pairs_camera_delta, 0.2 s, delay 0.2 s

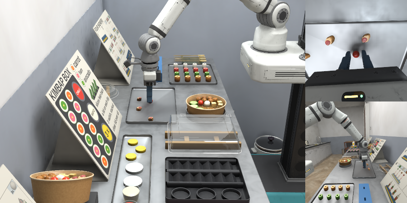R -13 -16 1625, 0 92 40, -4 -40 92, 30. Base. Camera 664, 0 -92 -40

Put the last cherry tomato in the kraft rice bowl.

position x=+0 y=+4 z=+2 rotation rx=+0.1 ry=+0.0 rz=+0.0 grip=-14 | base forward=+0 left=+0 turn_left=+0.0
